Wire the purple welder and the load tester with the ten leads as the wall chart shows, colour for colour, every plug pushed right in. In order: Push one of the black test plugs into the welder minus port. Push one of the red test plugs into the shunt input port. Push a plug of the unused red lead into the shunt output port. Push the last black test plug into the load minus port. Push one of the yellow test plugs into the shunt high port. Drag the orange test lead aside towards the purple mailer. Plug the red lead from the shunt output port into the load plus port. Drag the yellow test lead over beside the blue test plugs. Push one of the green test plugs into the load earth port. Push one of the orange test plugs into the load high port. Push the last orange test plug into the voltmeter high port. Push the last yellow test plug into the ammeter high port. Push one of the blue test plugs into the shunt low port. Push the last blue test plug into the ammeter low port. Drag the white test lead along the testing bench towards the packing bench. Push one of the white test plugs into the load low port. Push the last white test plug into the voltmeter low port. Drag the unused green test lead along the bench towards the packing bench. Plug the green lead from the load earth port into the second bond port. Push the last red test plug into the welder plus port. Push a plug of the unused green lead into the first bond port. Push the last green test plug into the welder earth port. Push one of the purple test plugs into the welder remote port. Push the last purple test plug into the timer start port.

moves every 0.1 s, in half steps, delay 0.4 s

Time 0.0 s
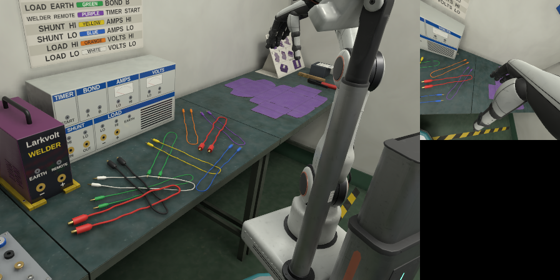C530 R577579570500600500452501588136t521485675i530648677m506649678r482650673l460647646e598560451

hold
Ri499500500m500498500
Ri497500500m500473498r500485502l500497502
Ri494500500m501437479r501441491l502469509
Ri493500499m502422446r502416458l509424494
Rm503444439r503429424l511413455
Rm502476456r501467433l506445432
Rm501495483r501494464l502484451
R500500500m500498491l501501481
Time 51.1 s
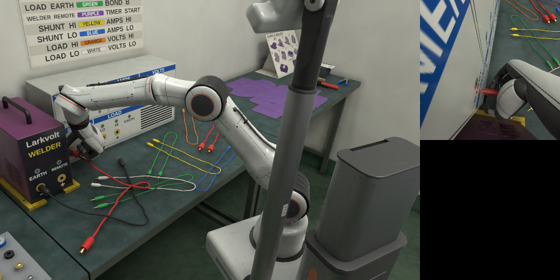C530 R391672505442581504568545558002t520550653i526583656m509564589r486561579l468559572e506587454

hold
R494502510502490502500t509523489i505477487r500500501l500500501
R497502507505482505500t508515494i503485492m500498505r500499502l501499504
R499500504508482507500t506501499i500499498m500497511r500496506l501498504
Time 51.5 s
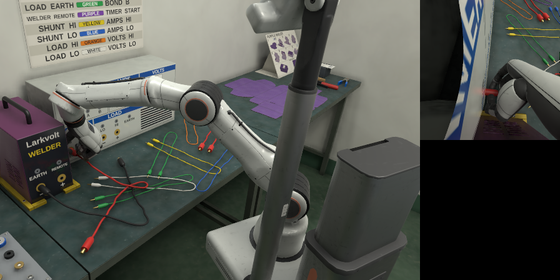C530 R390672506444583506572545553002t519550653i526583656m509564589r486561579l468559572e503591455

R500500502506484507500t505493501i499507500m500501511r500497509l501498507
R500500502503488505500t504493502i499508501m500500511l501498506
R502500502502492502500t503493502i499507502m500500507r500499504l501499506
Rt501497501i500502501r500500503
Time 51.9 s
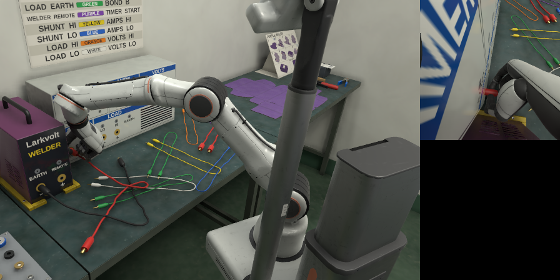C530 R390672506441581504566545560002t520550653i526583656m509563592r486561581l468558574e505588454

R508494498t500499500r500500503l501500503
R522478497t499501500m500500501r500500503l501500502
R542460495498498500500i500499500r500500503l501500502
R565452496494494501500r500499502
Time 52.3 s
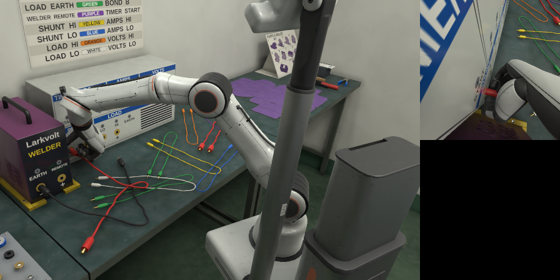C530 R390672506439579502560545566013t525542655i525592657m509562604r486558589l469556581e509584454

R580460501488488503500t499498500i499502500
R584460521485478505500
R582458540484472510500
R579458553486468509500
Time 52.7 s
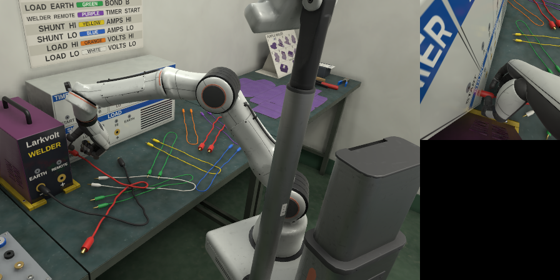C530 R396667505439579500559546566013t525543655i525591657m509562606r486558593l470556584e513580453

R578460557491466508500
R576464557499464506500
R575470555505464503500
R577478553507462496500
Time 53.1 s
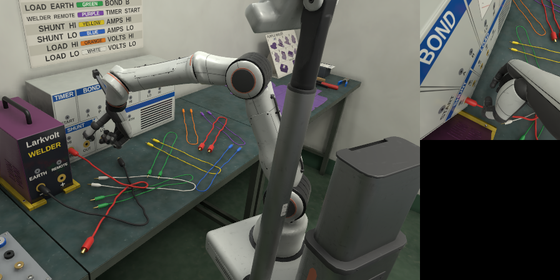C530 R413658510436574481544556570016t524540655i524593657m509562606r486557594l470556585e532569453

R578484547510458492500
R579492542510456488500
R578498538509454486500
R579502534507452484500
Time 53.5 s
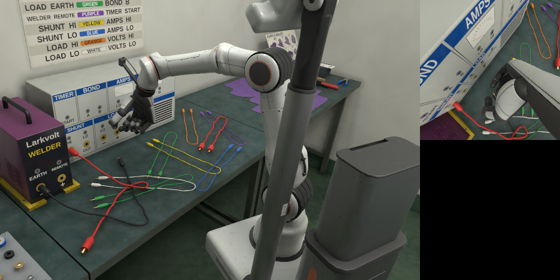C530 R429651521440572464522558578016t524540655i524593657m509562606r486557594l470556585e544565455

R580504530506452482500
R582506529504452483500
R581506525501452485500
R583508525497450488500
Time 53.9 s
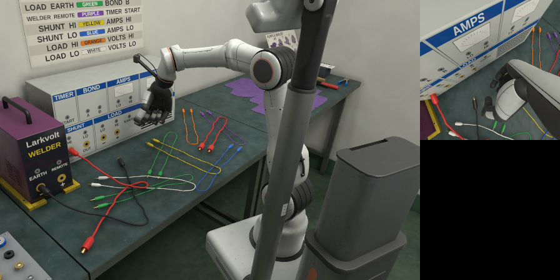C530 R447651530461579452499552586016t524540655i524593657m509562606r486557594l470556585e548565458

R581506524496450493500
R581508524493450495500
R580508522492450500500
R574510523491452508500
